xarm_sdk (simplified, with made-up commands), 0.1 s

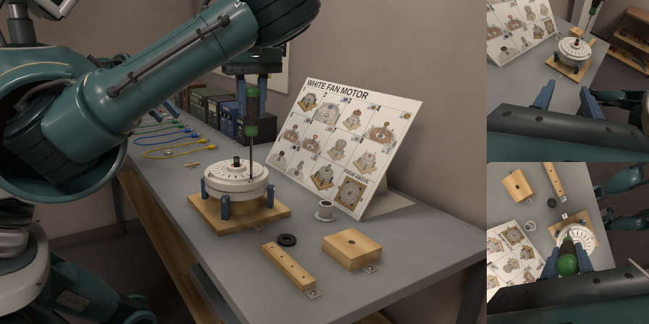R 410 -86 265, 1 0 -100, -98 21 -1, 29. L 325 230 193, 33 -77 -55, -92 -40 1, 48. Base. Camera 50 -731 436, 44 82 -36, 88 -47 0
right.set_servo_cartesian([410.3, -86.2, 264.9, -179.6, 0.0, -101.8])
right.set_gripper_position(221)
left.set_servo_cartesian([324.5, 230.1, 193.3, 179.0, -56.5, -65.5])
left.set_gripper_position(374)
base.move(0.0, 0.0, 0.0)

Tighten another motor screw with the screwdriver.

right.set_servo_cartesian([409.6, -85.8, 262.9, -180.1, 0.0, -131.3])
right.set_gripper_position(10)
left.set_servo_cartesian([324.7, 230.2, 193.5, 179.0, -56.5, -65.5])
base.move(0.0, 0.2, 0.0)
